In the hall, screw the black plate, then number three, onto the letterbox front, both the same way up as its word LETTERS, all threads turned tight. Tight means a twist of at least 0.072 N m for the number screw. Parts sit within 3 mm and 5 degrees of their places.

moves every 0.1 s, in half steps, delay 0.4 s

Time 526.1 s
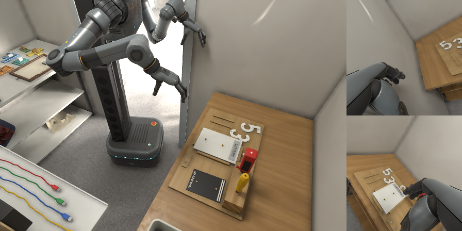C545 R494640414500600501600500491096t517487622i529606624m506607625r482607621e386616434 L526639528500600499400500509096t517513622i529394623m506393625r482393621e469655585

hold
B500500498
B500500491
B500500481
B501500471
R496500497 B501500462
L498500498 B501500455
B500500448
B501500442
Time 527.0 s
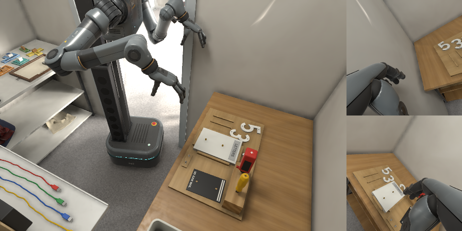C545 R489640412500600500599500487096t517487622i529606623m506607625r482607621e381616436 L525640524500600499401500513096t517513622i529394623m506393625r482393621e471655582

B501500435
R498500500 B501500429
R498500500 L500500498 B501500425
B501500421
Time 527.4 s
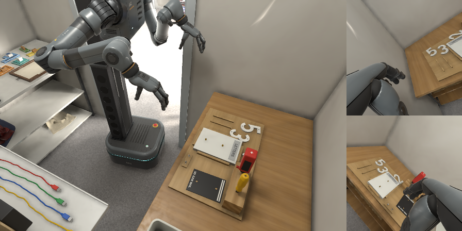C545 R470640403500600501596500474096t517487622i529606623m506607625r482607621e365616443 L522640509500600499404500527096t517513622i529394623m506393625r482393621e477655573

B501500419
B501500417
B502500417
B502500417
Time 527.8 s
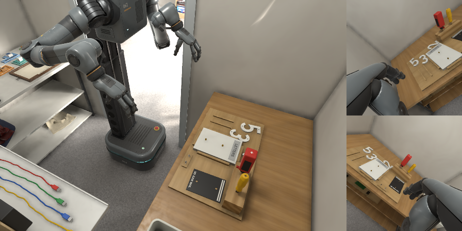C545 R439640394500600501589500454096t517487622i529606623m506607625r482607621e344616457 L512640487500600499411500546096t517513622i529394623m506393625r482393621e482655559

B501500419
B501500422
B501500426
B501500431
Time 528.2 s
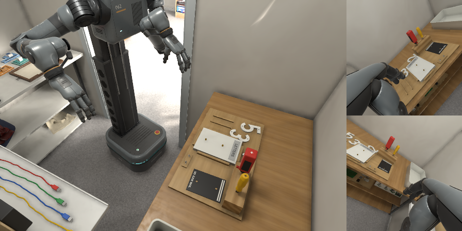C545 R402640394500600501575500433096t517487622i529606623m506607625r482607621e326616477 L496639465500600499426500567096t517513622i529394623m506393625r482393621e484655543

B501500436
B501500443
B501500450
R502500500 B501500458
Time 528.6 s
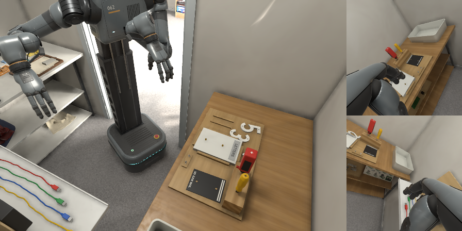C545 R372640400500600501559500420096t517487622i529606623m506607625r482607621e316616494 L478639451500600499441500581096t517513622i529394623m506393625r482393621e483655531

B501500466
L502500500 B500500475
R502498498 L504500501 B500500484
R504498499 B500500493
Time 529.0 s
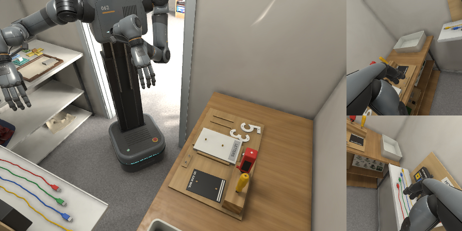C545 R345640411500600500543500410096t517487622i529606623m506607625r482607621e308616516 L459639441499600499457500590096t517513622i529394623m506393625r482393621e480655518

B506500498
L502500500 B518500500
B533500500
B545500500
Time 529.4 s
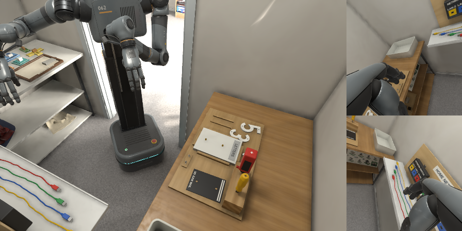C545 R337640416500600500537500407096t517487622i529606623m506607625r482607621e307616521 L453639438499600499463500593096t517513622i529394623m506393625r482393621e478655515

B554500500
B559500500
B559500500
B555500500
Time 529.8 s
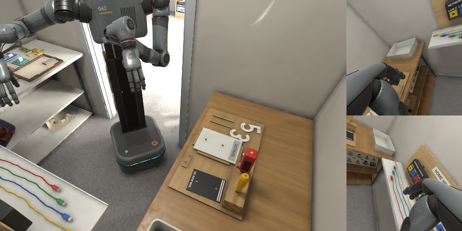C545 R340639409501600500536500407096t517487622i529606623m506607625r482607621e311616510 L456639431500600499464501593096t517513622i529394623m506393625r482393621e483655503

B547500500
B536500500
B522500500
hold
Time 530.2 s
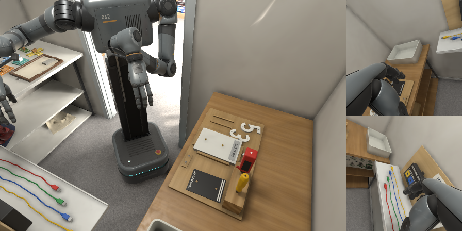C545 R350640383500600501537500407096t517487622i529606623m506607625r482607621e320616486 L466640406499600500464500593096t517513622i529394623m506393625r482393621e492655480

B500500506
B499500515
B500500526
R505502493 B501500535
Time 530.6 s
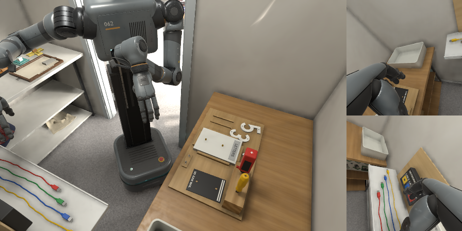C545 R355640370500600501537501407096t517487622i529606623m506607625r482607621e324616476 L471640392499600500464500593096t517513622i529394623m506393625r482393621e496655470

L507504493 B501500543
R505500497 B502500551
B502500557
B501500563
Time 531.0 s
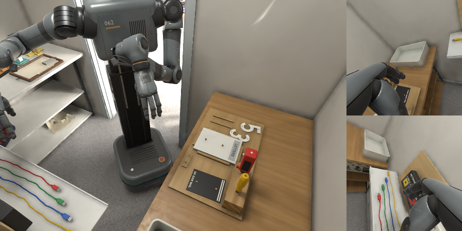C545 R360639368501600500541500409096t517487622i529606623m506607625r482607621e325616469 L475639396500600499459501591096t517513622i529394623m506393625r482393621e497655474

B501500569
L502500500 B502500574
B502500578
R504500501 B502500581
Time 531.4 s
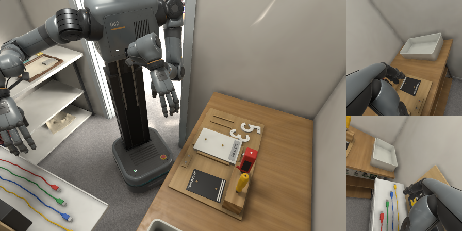C545 R383640356500600501555500416096t517487622i529606623m506607625r482607621e332616450 L492639402500600499445500584096t517513622i529394623m506393625r482393621e501655484

B502500583
B502500583
B502500582
B502500581
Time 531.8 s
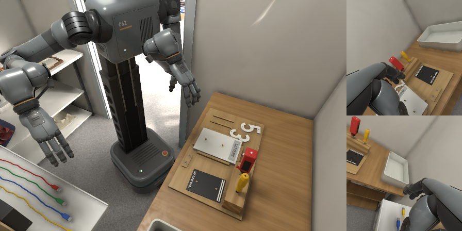C545 R411640348500600501570500428096t517487622i529606623m506607625r482607621e342616433 L509639414500600499430500572096t517513622i529394623m506393625r482393621e503655494

B502500578
B502500574
B502500569
R498498500 B501500564
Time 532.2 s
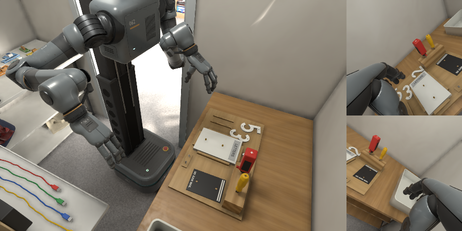C545 R450640346500600501585500448096t517487622i529606623m506607625r482607621e361616411 L528639434500600499415500552096t517513622i529394623m506393625r482393621e502655510

B501500557
B501500549
R498500500 B501500541
B501500533
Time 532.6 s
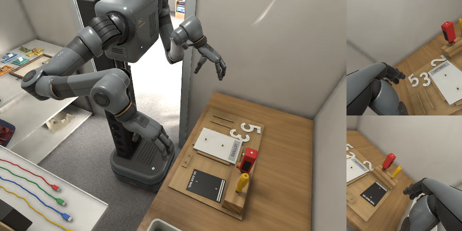C545 R488640353500600501596500471096t517487622i529606623m506607625r482607621e388616393 L542639458500600499404500530096t517513622i529394623m506393625r482393621e497655526

R498500500 L498500498 B501500524
R498500500 B501500515
R496500499
hold
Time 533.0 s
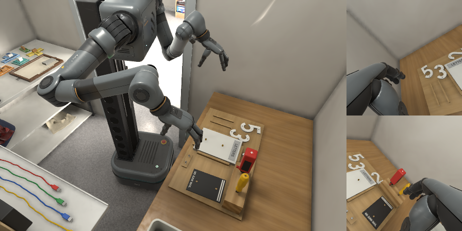C545 R506640361500600500599500483096t517487622i529606623m506607625r482607621e400616388 L546639472500600499401500517096t517513622i529394623m506393625r482393621e494655533

hold
hold
R500500500
hold
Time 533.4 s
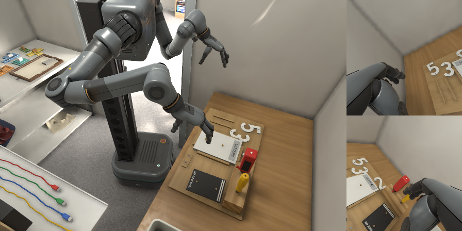C545 R513640364500600500599500488096t517487622i529606623m506607625r482607621e405616387 L548640477500600499401500512096t517513622i529394623m506393625r482393621e492655535

hold
Rt500499500i500502500
Rt500493497i501508496m500505498r500502499
Rt500485492i502515491m500513492r499509495
Rt500481488i502520486m500518488r499513492
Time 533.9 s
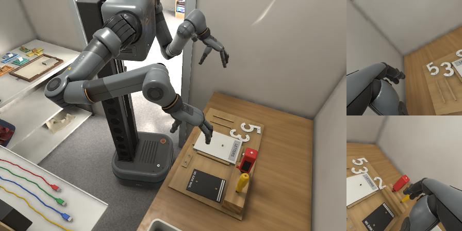C545 R512640364500600501599500488096t517487622i529606623m506607625r482607621e405616387 L548639476500600499401500512096t517513622i529394623m506393625r482393621e493655535

Rt500483488i502519485m500518487r498520486
Rt500489491m500513490
Rr499509492
Rr500504496
hold
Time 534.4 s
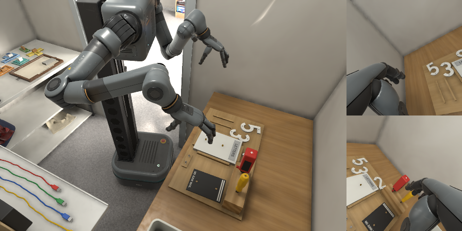C545 R512640364500600501599500488096t517468611i531624612m506624613r481620613e405616387 L548639476500600499401500512096t517513622i529394623m506393625r482393621e493655535

R502508500500494500500t500505504i499494506m500493506r501493506
R504524499500486500500t500508508i499488510m500487510r501488510
R509540495500476500500t500511509i498487510m500487510r501488510
R513552494500468500500t500511507i499492505r501494504
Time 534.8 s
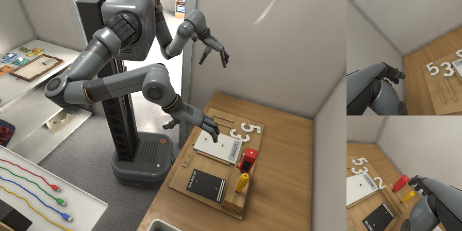C545 R512640364500600501599500488096t517463606i532630607m506631608r480630605e405616387 L548639476500600499401500512096t517513622i529394623m506393625r482393621e493655535

R514560492500464500500t500505503i499494504m500494504r501494504
R514562492500462500500
R513560494500462500500t500499500r500497502
R513560494500464500500t500500499
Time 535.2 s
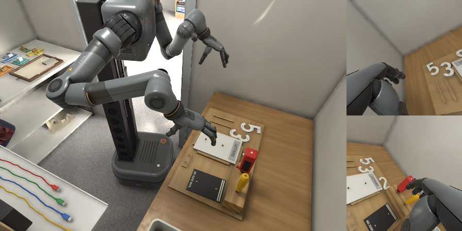C545 R514648363500600500600500505096t517474615i530617617m506618618r481618615e407617386 L548639477500600499401500512096t517513622i529394623m506393625r482393621e493655535

R513560494500464500500t500502500
R513560494500462500500t500503501
R514560492500462500500t500501501i500498501m500499500
R514560492500464500500t500504502i500496501m500498500
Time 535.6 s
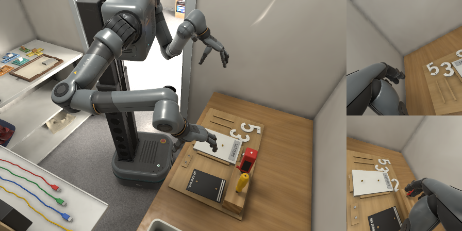C545 R517661362499600501595501532096t517476617i530614619m506615621r481614617e413618383 L548639476500600499401500512096t517513622i529394623m506393625r482393621e493655535

R513560494500464500500t500499499i500499500m500499500
R513560494500462500500t500503500i500499500m500499500
R513560494500462500500t500507503i500497502m500498501
R513560494500464500500t500514504i500493502m500496501
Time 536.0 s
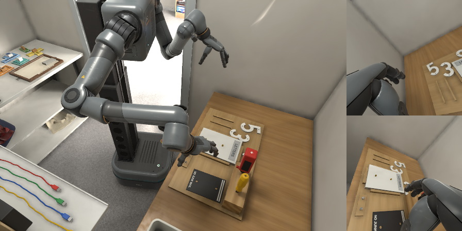C545 R520674360499600501582500558096t517478618i530612620m506614621r481614617e422621379 L548639476500600499401500512096t517513622i529394623m506393625r482393621e493655535

R513560494500464500500t500499500i500503499m500502500
R514560492500464500500
R513552494500468500500
R509540495498476500500
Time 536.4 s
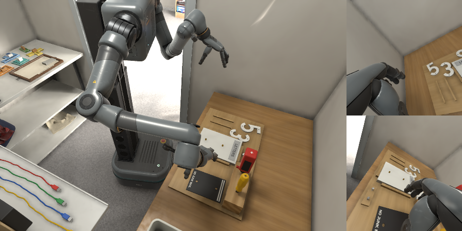C545 R523688359499600501562500578096t517486620i529608622m506611621r481614617e434625377 L548639476500600499401500512096t517513622i529394623m506393625r482393621e493655535

R504524499498486500500
R502508500500494500500
R500500500
hold
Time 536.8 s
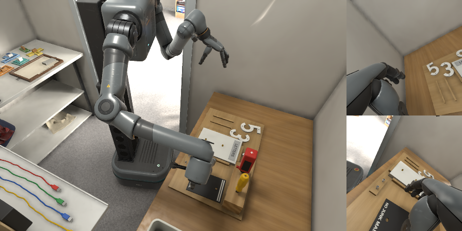C545 R525699357499600501542500591096t517481618i530613619m506614621r481614617e447628377 L548640476500600499401500512096t517513622i529394623m506393625r482393621e493655535

hold
R502518502
R503536505500498500500
R505546507
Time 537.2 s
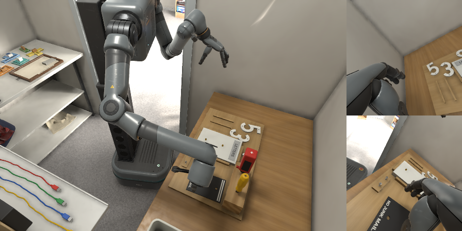C545 R525700357499600501540500592096t517481618i530613619m506615621r481614617e449629378 L548639477500600499401500512096t517513622i529394623m506393625r482393621e493655535

R505548507498498500500
R503544507
R501536504500498500500
R500526502
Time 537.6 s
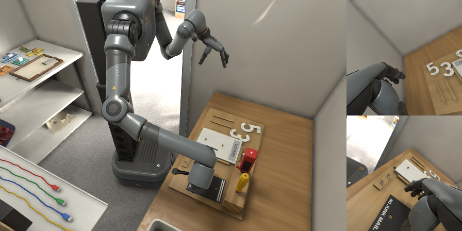C545 R526707358498600501539500592096t517481618i530613619m506615621r481614617e451631379 L548639476500600499401500512096t517513622i529394623m506393625r482393621e493655535

R500520500
hold
R500502500
Rm500499500
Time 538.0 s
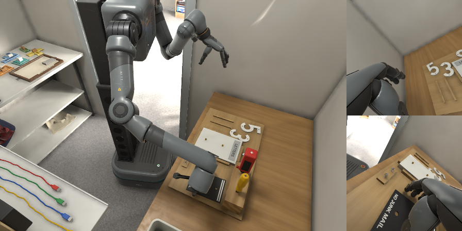C545 R526715359498600501538500593096t517481618i530613619m506615621r481614617e455634381 L548639476500600499401500512096t517513622i529394623m506393625r482393621e493655535

hold
Rt500503502i500496502m500496502r500497502
Rt500505503i499494503m500495503r501495503
Rt500506503i499494503r501495503
Rt500506503i499495503m500494503r501494502
Rm500493503
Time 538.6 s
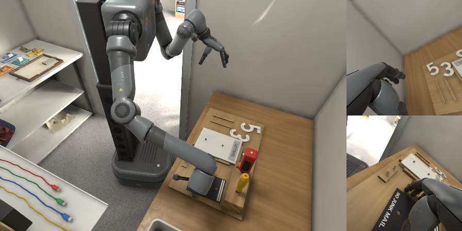C545 R526716359499600501538499593096t517480618i530613619m506615620r481614617e456634382 L548639477500600499401500512096t517513622i529394623m506393625r482393621e493655535

Rt500501500i500501500
Rt500504501i500499500m500497500r500497500
Rt500506502i500497501m500496500
R498506498498502502500i500496501
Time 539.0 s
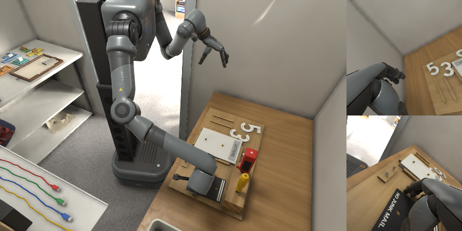C545 R527716359499600501538499593096t517485621i529608623m506614622r482608620e456634382 L547639477500600499401500512096t517513622i529394623m506393625r482393621e493655535

R492504501498512502500r500498501
R483504503498520502500
R479504504500526502500m500498501
R481504505500528502500
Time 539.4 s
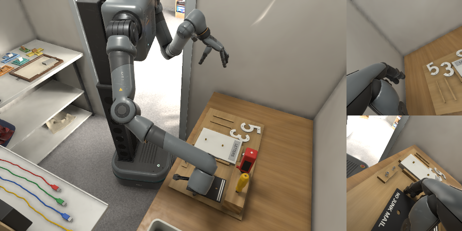C545 R527716359499600501538499593096t517487622i529608623m506612622r482605620e456634382 L548639477500600499401500512096t517513622i529394623m506393625r482393621e493655535

R485504503500528502500
R489504502500528500500
R494504499500528500500e467498502
R496504499500528502500
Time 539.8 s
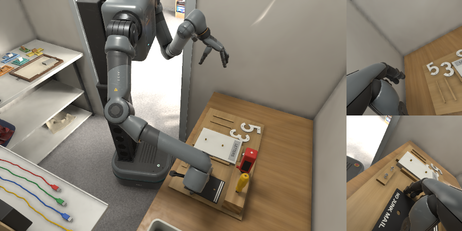C545 R524715360499600501549500587096t516487622i529607623m506611622r482605621e449635382 L548640477500600499401500512096t517513622i529394623m506393625r482393621e493655535

R496504499500528502500
R496504497500528500500
R496506497500528500500t502504501
R496506499500528502500
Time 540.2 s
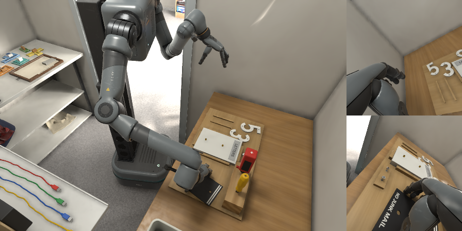C545 R522715361499600501568499574096t516487622i529607623m506611623r482605621e439635383 L547639477500600499401500512096t517513622i529394623m506393625r482393621e493655535

R496504499500528502500
R496504499500528500500m500498500
R498506498500528500500t501505502i499495502m500495502
R498504500500528502500r500499500
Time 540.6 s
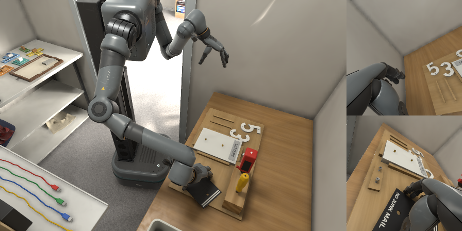C545 R522715360500600502580499561096t516488622i529607623m506610623r482605621e435635384 L547639477500600499401500512096t517513622i529394623m506393625r482393621e493655535

R496504499500526502500t500503501i500497501m500498501
R496506499500524500500t499506502i500495502m500497501
Rt500507502r500499500
hold
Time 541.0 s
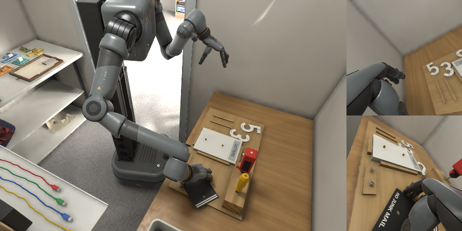C545 R522715360500600502591499541096t517488622i529606623m506609623r482604621e428636387 L547639477500600499401500512096t517513622i529394623m506393625r482393621e493655535

R498506500500502502500i500496501
Rt501505501i500497501m500499500r500499500
Rt501504502
R498508498t501503501i500499500
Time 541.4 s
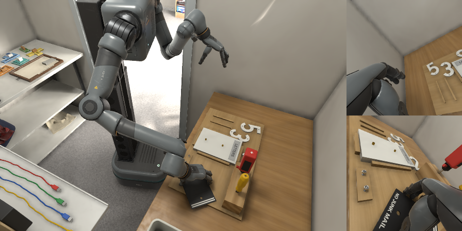C545 R521715360501600501596499529096t516489622i529605624m506608624r482603621e426636388 L547639477500600499401500512096t517513622i529394623m506393625r482393621e493655535

R499508494502510502500t502505502i500498501r500499500
R498506489502522502500
R498506487500526500500t500505502m500498501
R498506487500528500500t500504501i500498501m500498501r500499500
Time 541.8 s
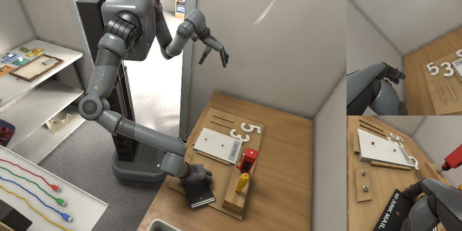C545 R521715360500600501596499529096t516488622i529605624m506608624r482602621e426636388 L547639477500600499401500512096t517513622i529394623m506393625r482393621e493655535

R500504488500528500500t500503501m500499501
R500504488500528500500
R500504486500528502500t500506502i500497501m500498500r500499500
R500504486500528502500t500508502
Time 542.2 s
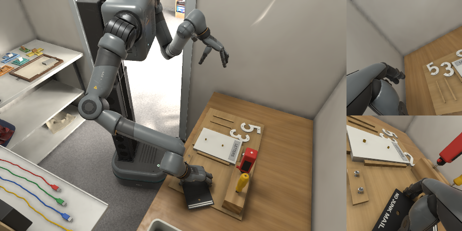C545 R521715359500600502599499517096t517489622i529605624m506608624r482602621e424637390 L547639477500600499401500512096t517513622i529394623m506393625r482393621e493655535

R498504486500528500500t500506502
R497504483500528500500t500504501r500499500
R496504477500528500500m500498501
R495504473500528500500
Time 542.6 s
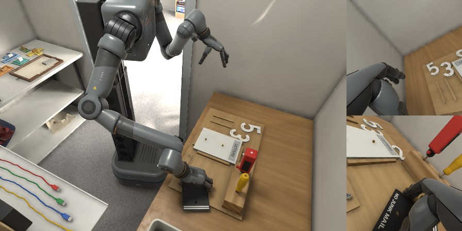C545 R522715356500600502600500494096t517489622i529604624m506607624r483601621e423640394 L547639477500600499401500512096t517513622i529394623m506393625r482393621e493655535

R491504468500528502500m500498500r500499500
R492504466500526502500
R491504470500524500500
R492506474500520500500m500498500r500499500
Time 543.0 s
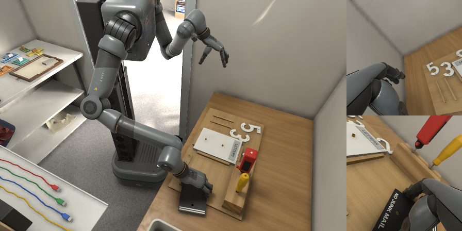C545 R521715352501600502597499477096t517490623i529603624m506607624r483600621e423643398 L547639477500600499401500512096t517513622i529394623m506393625r482393621e493655535

R495506485500512502500t500498499i500502499m500500501r499507500
R497504493r500505500
Rt500503501i500499500m500498500r500499500
Rm500498500r500499500
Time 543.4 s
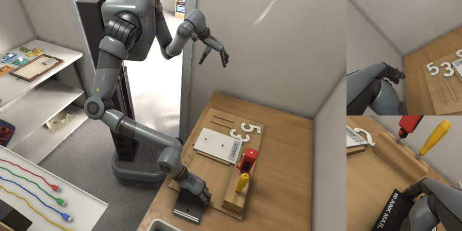C545 R520715346501600502591500459096t517491623i529603625m506606624r483599621e425647401 L548639477500600499401500512096t517513622i529394623m506393625r482393621e493655535

hold
Rt500499500i501505498m500502499r500505499
R498506500t500492497i501512495m500507497r499509497
Rt500487494i501513494m500510495r499512495
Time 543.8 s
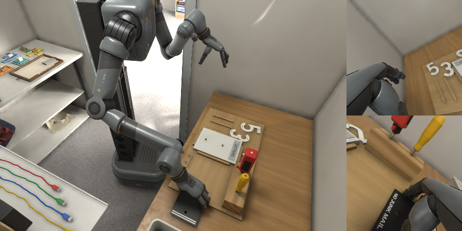C545 R520715344501600502589500454096t517490623i529601625m506605625r482602621e425647402 L548639477500600499401500512096t517513622i529394623m506393625r482393621e493655535

Rt500489494i501513493m500509496
Rt500494496i501511493
R500498500t500499499i501509493
R498484498i500504497r500501500
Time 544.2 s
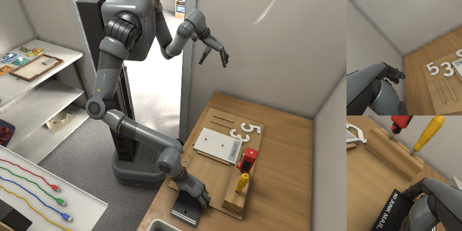C545 R520715344501600502589500454096t517486621i529605624m506609623r482608619e425647402 L548639477500600499401500512096t517513622i529394623m506393625r482393621e493655535

R497474493500500498500i500499501
R491478480503498494500
R486490465508496491500i500497502
R487498461508496489500
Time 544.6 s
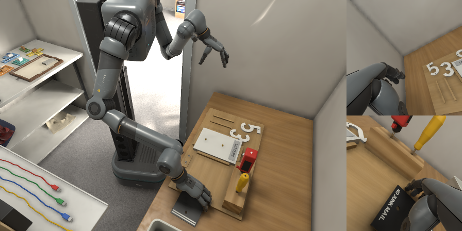C545 R519715344501600502589500454096t517478618i530616617m506616620r481615616e425647402 L548640476500600499401500512096t517513622i529394623m506393625r482393621e493655535

R491500468506498491500
R495500483
R499498496
R500498500500500500500
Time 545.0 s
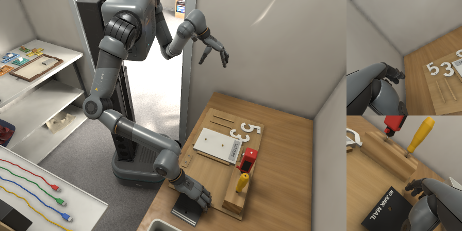C545 R518711339505600505590497456096t517478617i530615618m506616620r481616616e424643397 L548639477500600499401500512096t517513622i529394623m506393625r482393621e493655535

hold
hold
R503518505500508500500
R505532507498514502500
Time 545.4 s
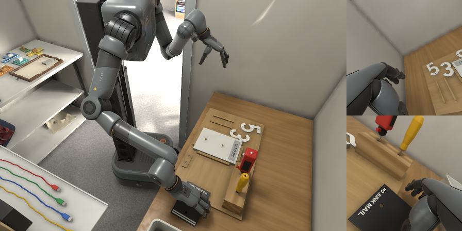C545 R517711336508599507590496456096t517478617i530615618m506616620r481616616e424642396 L548639476500600499401500512096t517513622i529394623m506393625r482393621e493655535

R505536507
R504530503498504500500
R500518500
R500506500500500500500
